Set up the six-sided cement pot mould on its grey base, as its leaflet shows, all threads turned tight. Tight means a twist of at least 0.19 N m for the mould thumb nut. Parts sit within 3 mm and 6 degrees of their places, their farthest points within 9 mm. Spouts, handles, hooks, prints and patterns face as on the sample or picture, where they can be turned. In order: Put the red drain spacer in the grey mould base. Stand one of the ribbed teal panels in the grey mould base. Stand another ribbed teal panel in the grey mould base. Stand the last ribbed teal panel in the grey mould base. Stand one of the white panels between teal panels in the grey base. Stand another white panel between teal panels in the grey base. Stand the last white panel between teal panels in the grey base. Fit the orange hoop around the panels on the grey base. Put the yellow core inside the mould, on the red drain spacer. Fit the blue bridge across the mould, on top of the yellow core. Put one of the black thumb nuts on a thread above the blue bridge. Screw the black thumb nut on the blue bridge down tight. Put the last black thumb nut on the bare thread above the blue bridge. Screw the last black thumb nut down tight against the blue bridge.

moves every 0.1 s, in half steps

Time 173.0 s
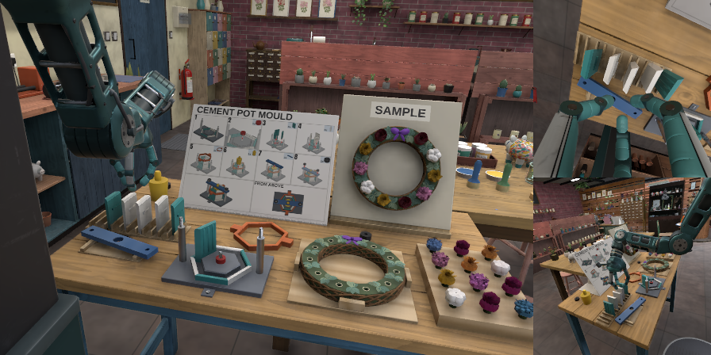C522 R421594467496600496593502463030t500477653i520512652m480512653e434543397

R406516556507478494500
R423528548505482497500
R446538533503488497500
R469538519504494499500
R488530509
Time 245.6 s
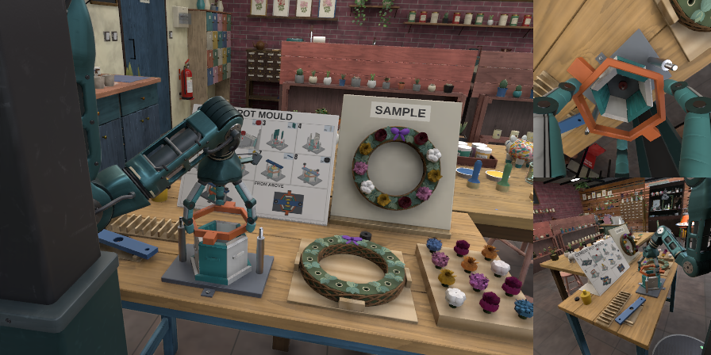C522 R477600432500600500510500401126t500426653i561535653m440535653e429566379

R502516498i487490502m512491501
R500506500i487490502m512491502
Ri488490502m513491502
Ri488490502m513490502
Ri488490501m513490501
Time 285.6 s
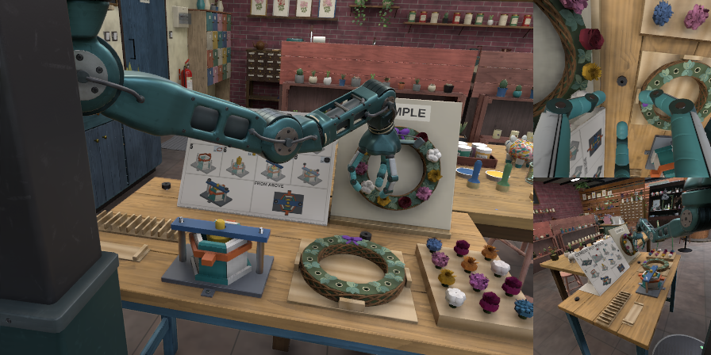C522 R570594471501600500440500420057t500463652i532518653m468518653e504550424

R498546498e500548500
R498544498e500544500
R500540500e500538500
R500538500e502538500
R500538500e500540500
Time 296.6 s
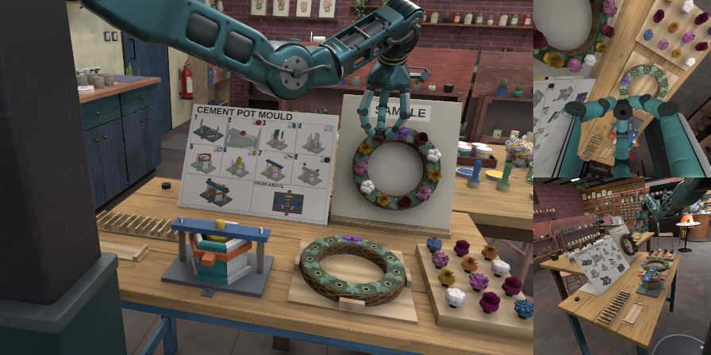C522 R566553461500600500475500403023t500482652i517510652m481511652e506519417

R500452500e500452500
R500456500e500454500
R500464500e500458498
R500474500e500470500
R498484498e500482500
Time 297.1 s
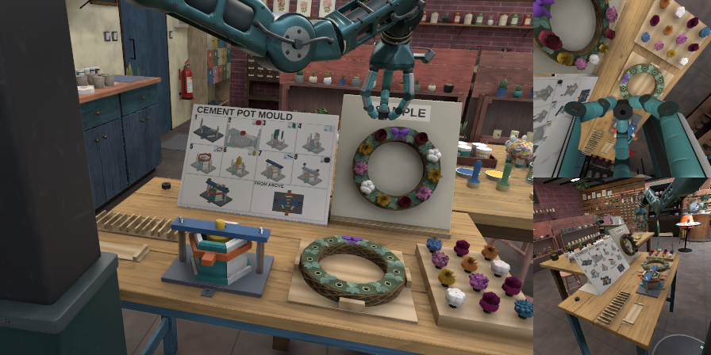C522 R566544460500600500475500403023t500482652i517510652m481511652e505508417

Ri486493494m514491493e500494500
R500496500i486493494m514491493
Ri486493494m514491493
Ri486493493m514491493
hold
R498500500
R488508494500498500500
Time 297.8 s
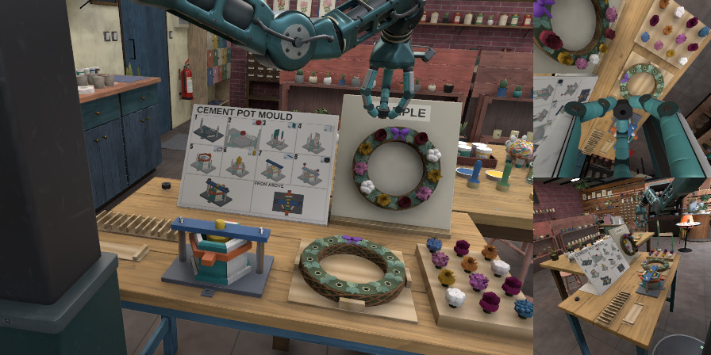C522 R566543460500600500475500403023t500482652i517510653m481511652e505507416

R475520487500494500500i486494493m514491493
R449538475500488500500
R428554465500482500500
R415564460500480502500i486494493m514491493
R412566456498478502500i486494493m514491493
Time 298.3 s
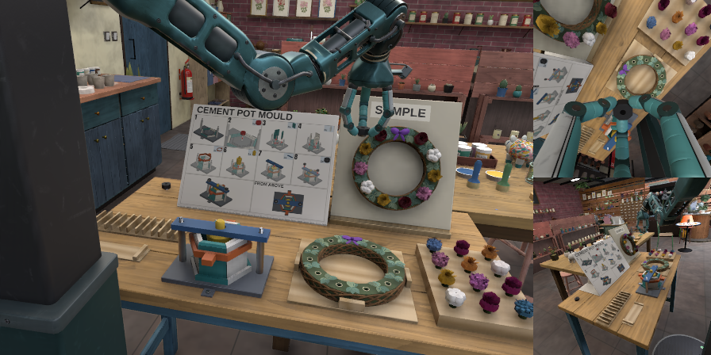C522 R554552455500600500485501401023t500482652i517510652m481511652e496525411

R412568456498478500500i486494493m514491493
R412570456500478500500i486494493m514491493
R412570456500480502500i486494493m514491493
R412568456498480502500i486494493m514490493
R413568458498478502500i486494493m514490493
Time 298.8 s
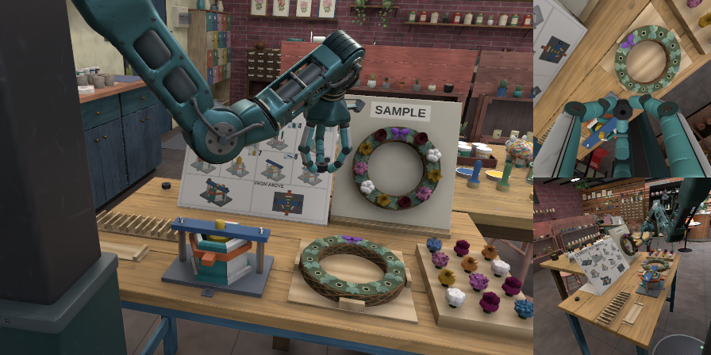C522 R529572442500600500506500400023t500482652i517510652m481511652e476545401

R415568458500478502500i486494494m514490493
R412568456500478502500i486494494m513490493
R415568458498480500500i486494493m513490493
R422562462498482500500i486494493m513490493
R433552468500484500500i486494493m513490493
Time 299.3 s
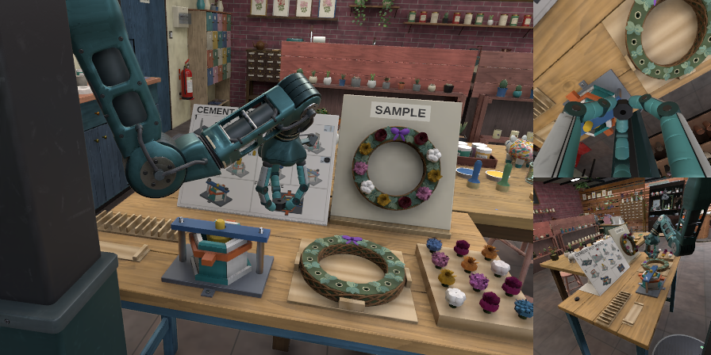C522 R507589432500600500525500403023t500482652i517510652m481511652e454555391

R452536476500488502500i486494493m513490493
R470524484500492502500i486494493m513490493
R488512492i486494494m513490493
R496504499i486494494m513490493
Ri486494494m513490493
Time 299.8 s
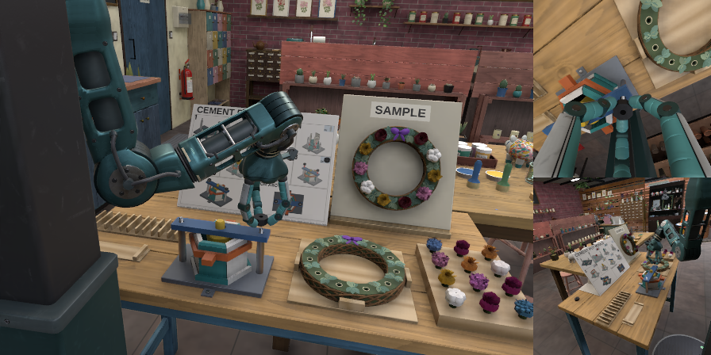C522 R499595428499600501531501405023t500482652i517510653m481511652e446556388

Ri486494493m513490493
Ri486494493m513490493
Ri486494493m513490493
Ri486494493m513490492
Ri486494493m514490492
Ri486494493m513490493
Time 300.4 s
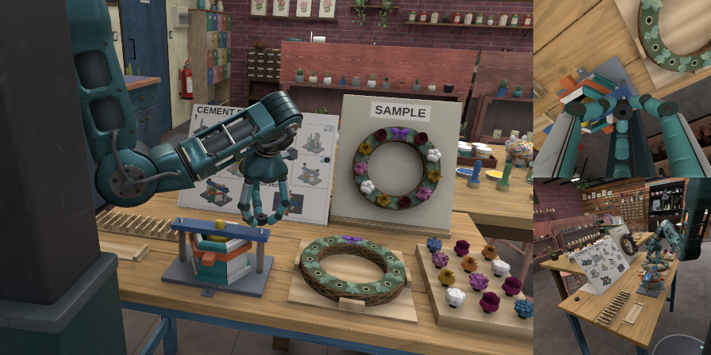C522 R499595428499600500531501405023t500482652i517510652m481511652e446556388

R502502500i486494493m513490493
R504504499i486494493m513490493
R504506499i486494493m513490493
R502508500i486494493m513490493
R500510500i486494493m513490493
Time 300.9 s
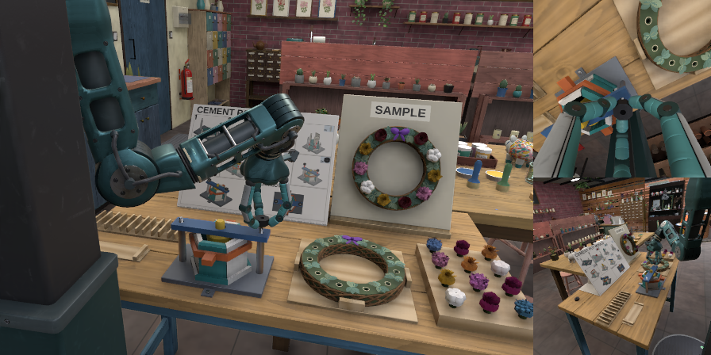C522 R500596428499600500531501405023t500482652i517510652m481511652e447556388

R498510500i486494493m513490493
R498508500i486494493m513490493
R500508500i486494493m513490493
R500510500t499510495i486494493m513490493
R500510500t499510495i486494493m513490493
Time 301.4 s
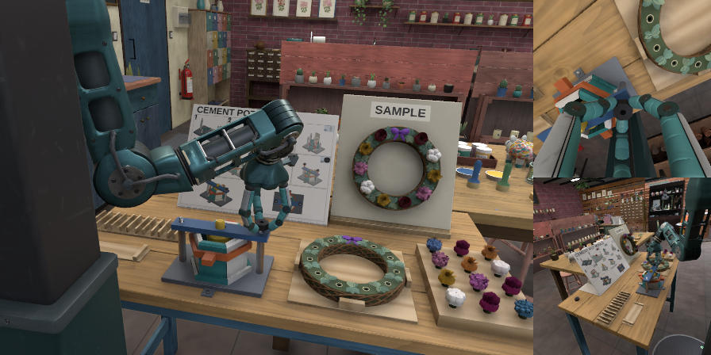C522 R500599428499600500531501405023t500482652i517510652m481511652e446557388

R500506500t499510496i487494494m513490494
Rt499509496i487495494m513490493
Ri487495494m513490493
Rt499510496i487495494m513490493
R500504500500502500500t499510496i487495494m513490493
R500504500500518500500t499510496i487495494m513490493
R500506500500536500500t499510496i487495494m513490493
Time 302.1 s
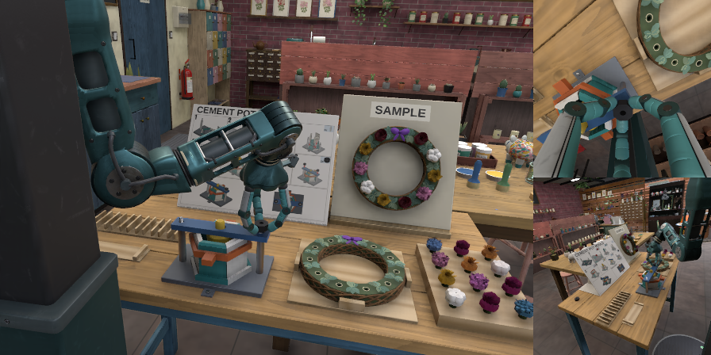C522 R500599428500600501526501404023t500482652i517510652m481511652e445557387

R500506500500554500500t499510496i487495494m513490493
R500506500498566500500i487495494m513490493
R500506500498572500500i487495494m513490493
R500506500500574500500i487495494m513490493
R498506500500566498500i487495494m513490493
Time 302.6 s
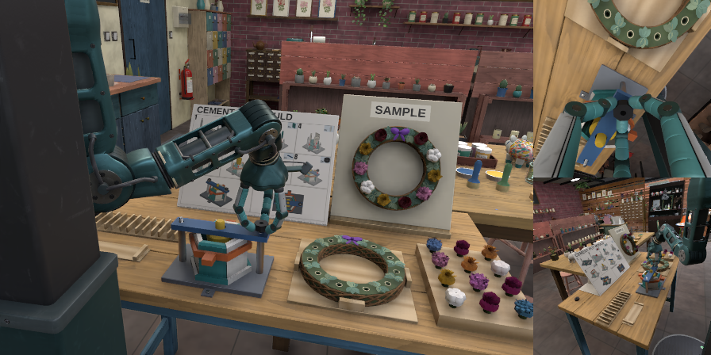C522 R500599428500600500477500403023t500483652i517510652m481511652e437557384

R498506500500554498500i487495494m513490493
R498506500500534500500i487495494m513490493
Rt499509496i486495495m513490494
Rt499509496i486495495m513490494
Ri486495494m513490493
R500500502500500500500t499509496i486495494m513490494
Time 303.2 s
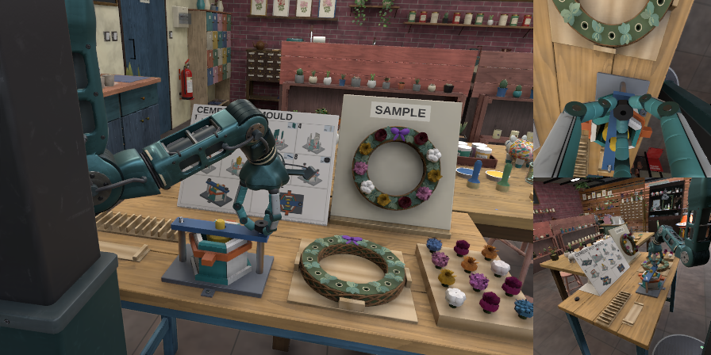C522 R500599428501600500447501415023t500482652i518510652m481511652e434557383

Rt499509496i486495494m513490494
Rt499509496i486495494m513490494
Rt499509496i486495494m514490493
R500500500t499509496i486495494m514490493
Rt499509496i486495494m514490493
Rt499509496i486495494m514490493
Rt499509496i486496494m513490493
Rt499509496i486496494m514490493
R498502502t500505498i493498497m507495497
R496506501t500501500i499500500m501500500
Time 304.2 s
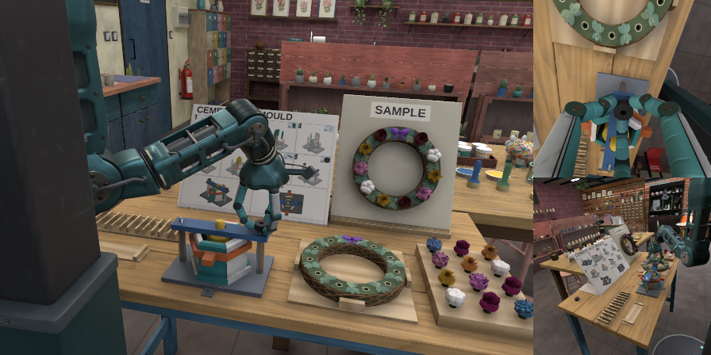C522 R500599428501600500447501415024t500482652i518510652m481511652e434557383

R496506501t500499500i501500500m499500500
Rt500498500i501501500m498501500
Rt500498500i502501500m498501500
Rt500497500i502501500m497501500
Rt500490500i507504500m493504500
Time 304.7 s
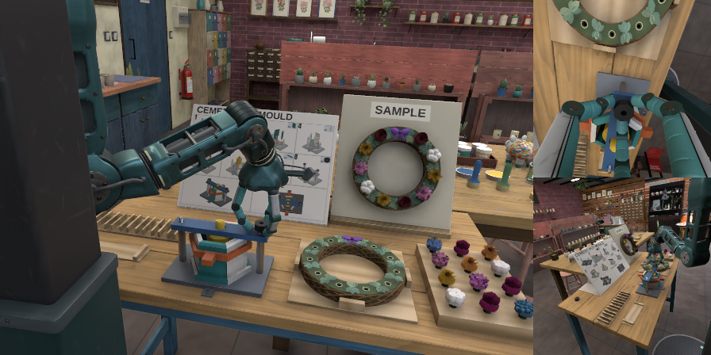C522 R500600428500600500447500415031t500478652i521512653m478513652e434557382

Rt500490500i508505499
Ri506503500m497502500
Ri502501500
R501500496500494500500
R501498485500482500500
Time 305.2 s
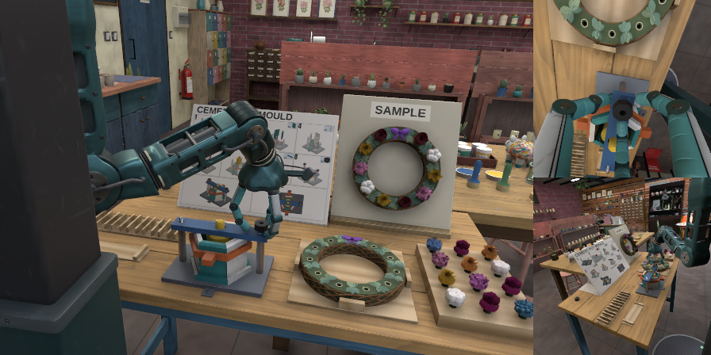C522 R500600427500600500450500414045t500469652i527516652m473515652e433557382

R511496485500474500500
R530496495500470500500
R529498518500470500500
R506500544498470502500
R478498548500470500500
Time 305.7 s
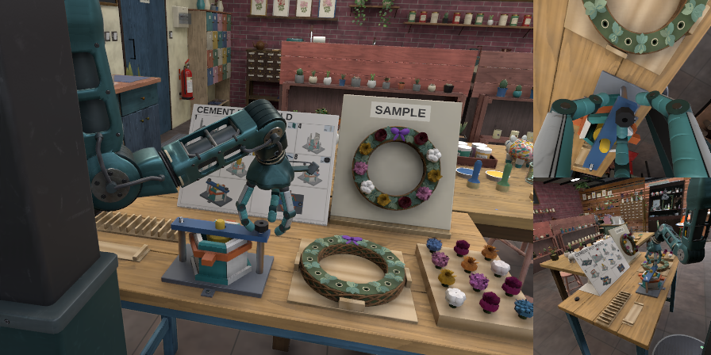C522 R503599431500600500474500403048t500469652i527516652m469518653e440557386

R450500526500470500500m506497499
R444500488500470500500
R459500454500470500500m501499500
R486502438500470502500i493496499
R524500445500470502500i491495498m499500500
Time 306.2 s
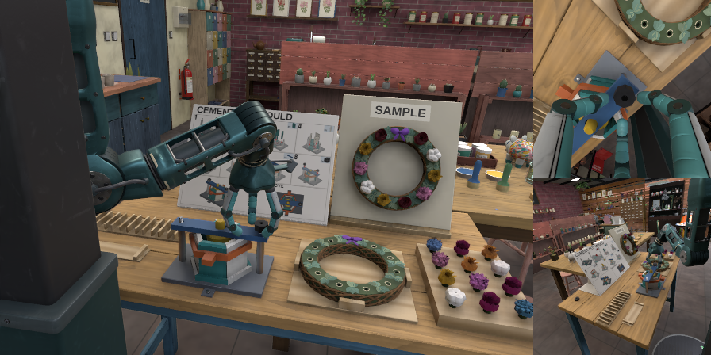C522 R495599424501600501502501400046t500469652i528516653m474515652e435557383

R552500478500472502500i496498499
R563502516498472500500i499500500
R550502542498472498500t500507499
R511502557498470500500t500506499
R470500548500478500500t500501500
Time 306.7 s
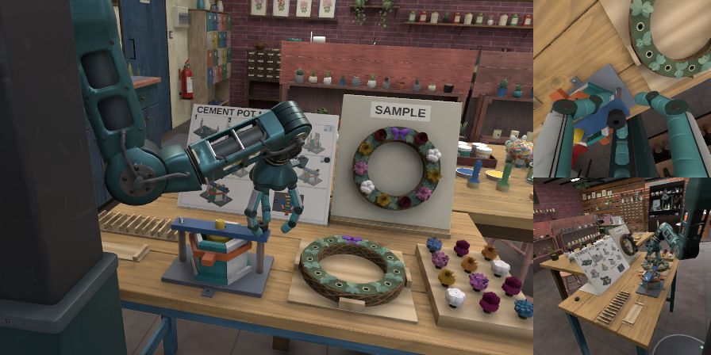C522 R504599430499600499528499404050t500470653i526515653m466520654e449556389

R441498528502488500500
R439500495m509495498
R458502458
R494502440m501499500
R525504439i492495498
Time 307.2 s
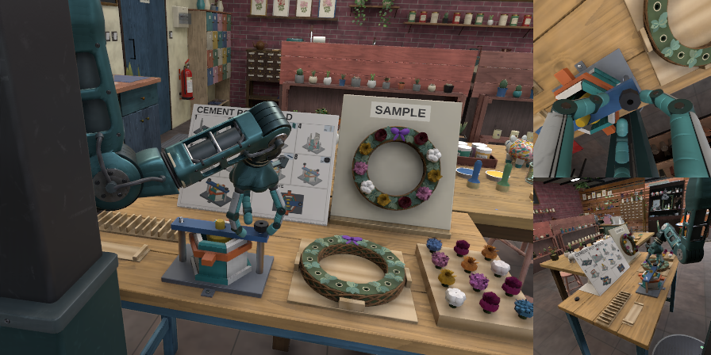C522 R496599425500600500532500405047t500469653i530517654m474515652e441557385

R549500470i492495498
R558498513i498499499
R545500545
R514502560t500508498
R474502549t500502499
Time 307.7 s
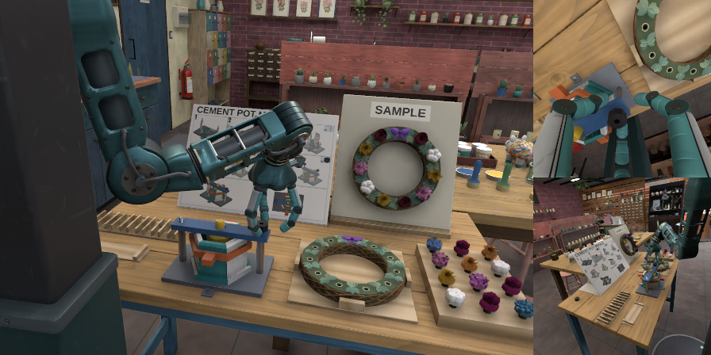C522 R504599429499600499531500405048t500469653i526515652m469518653e450556389

R444498525
R439500493t500499500m509495498
R458500458
R493502440m501499500
R526504441
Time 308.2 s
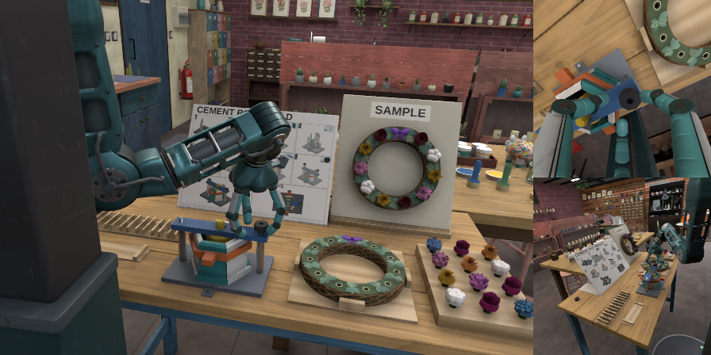C522 R495599424500600500531500405047t500469652i530517653m474515652e441557385

R551500472i492495498
R558498513i498499500
R545500545t500505499
R514502560t500508499
R475500551t500502500
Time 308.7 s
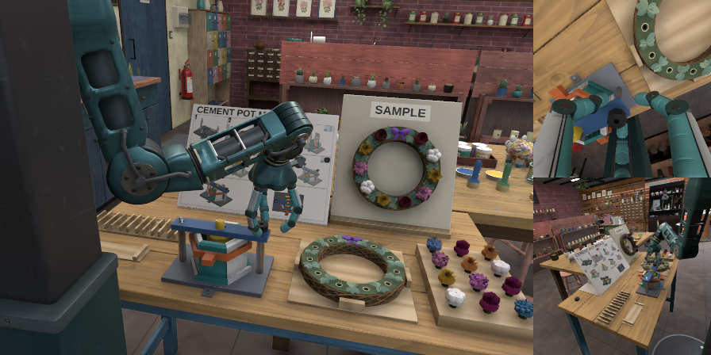C522 R504599430499600499531500405050t500470652i527515653m466520654e450556389

R442498525
R439500493m509495498
R458502458
R494502440m501499500
R526504441i492495498
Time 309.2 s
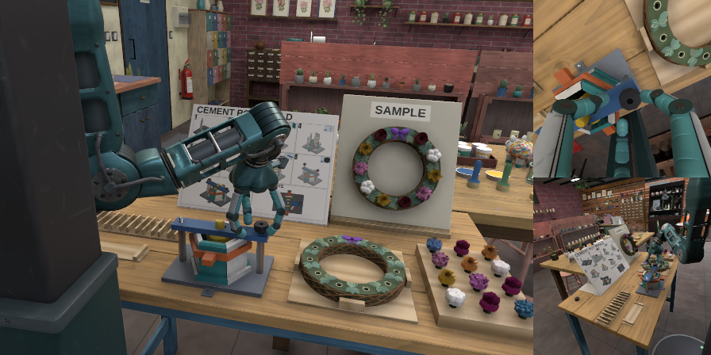C522 R496600424500600500531500405047t500470653i530517653m474515653e441557385

R551500472i492495498
R558498513i498499499
R545500545
R512502561t500508498
R474500549t500502499
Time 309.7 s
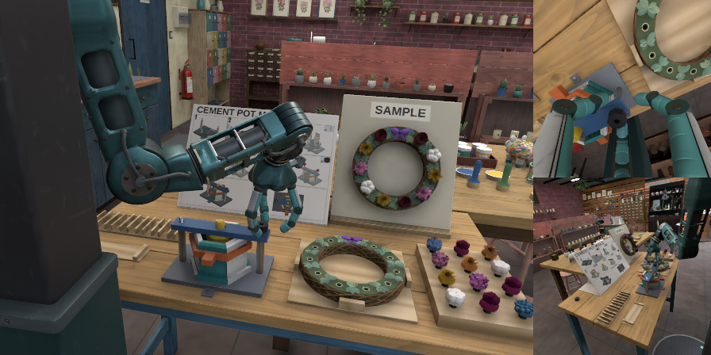C522 R504600429499600499531500405048t500469653i526515652m469518654e450556389

R444498525
R441500493t500499500m509495497
R458500458m504497498
R493502442i499499500m501499499
R526504441i492495499m499500501
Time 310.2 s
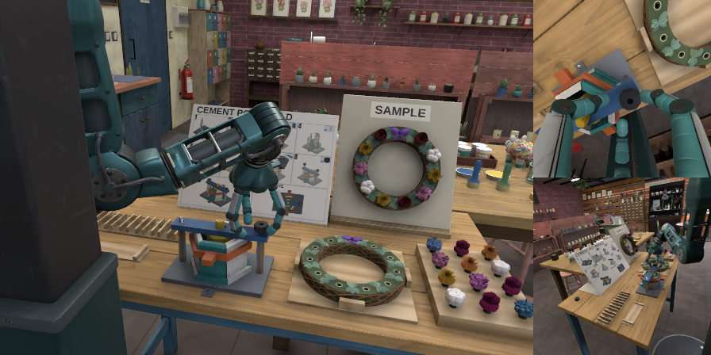C522 R496600425500600500531500405047t500469652i530517653m474515652e441557385

R551500472i492495499
R558498513i497498499
R545500545t500505499i500500499
R514502560t500508499i501501500
R474500549t500502500
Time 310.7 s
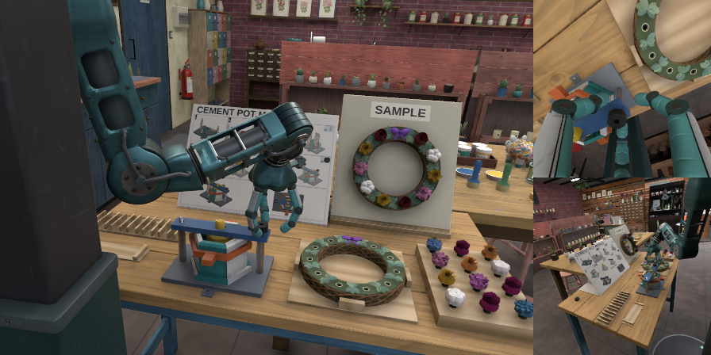C522 R504600430499600499531500405050t500470652i526515652m465520654e450556389

R442498525
R439500493t500499500m510494498
R458500458m505497498
R494502440m501499500
R527504440i491495498
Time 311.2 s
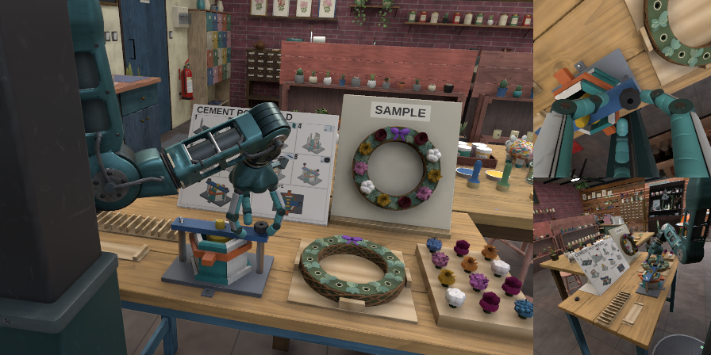C522 R495600426500600500531500405049t500469653i533519654m474515652e440557385

R537500475i491495498m499501500
R521498522i497499500
R507500539
R502500526t500503499i501501500
R500500508t500501500
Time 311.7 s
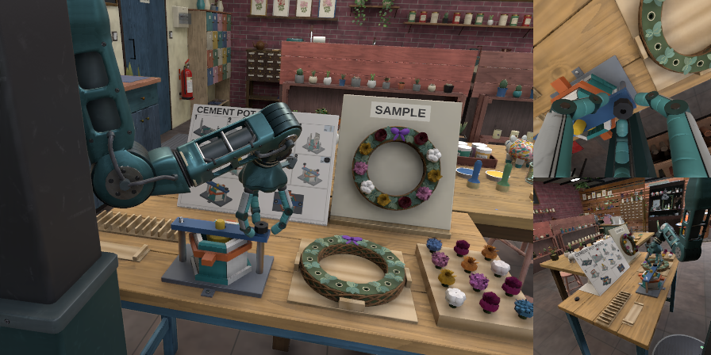C522 R499600428500600500531500405044t500469652i526515653m473515652e445557387

hold
hold
hold
hold
hold
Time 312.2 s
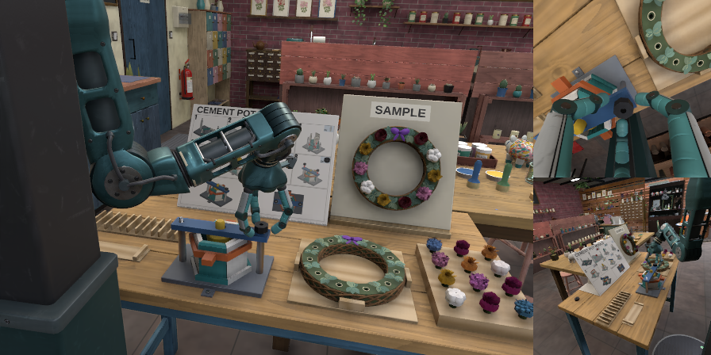C522 R499600428500600500531500405045t500469653i526515652m473515652e445557387

R521500495
R537500494
R524500517
R495502542
R461500536
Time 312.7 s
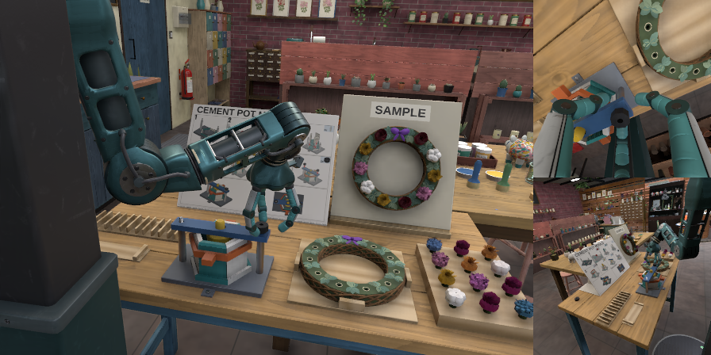C522 R502600431499600500531500405050t500469653i527515652m467519653e449556389

R443500511
R451502472m507496499
R475500446500498500500m502499500
R511502438
R541500454i492495498
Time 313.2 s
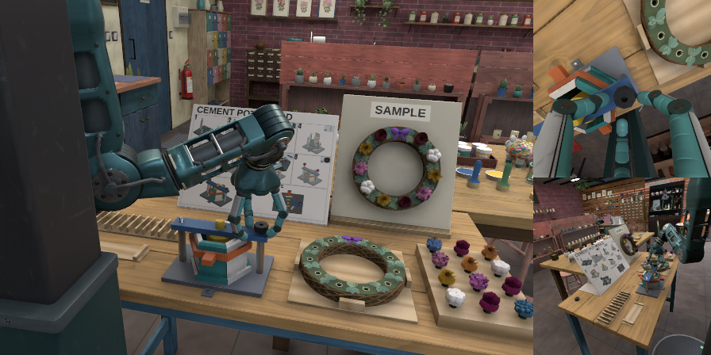C522 R497600423500600500532500405046t500469653i528516653m474515652e441557385

R558500495i496498499
R557500532i499499500
R533502554t500509498
R493500559
R455498535t500501499
